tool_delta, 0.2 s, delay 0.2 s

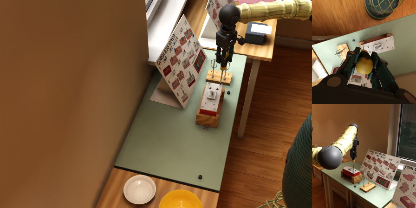R 271 1109 1273, 1 100 -2, -76 -1 -65, 31. Base. Camera 1393, -3 74 67, 100 4 0

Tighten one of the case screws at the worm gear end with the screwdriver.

R499498507501501440491 B500500500
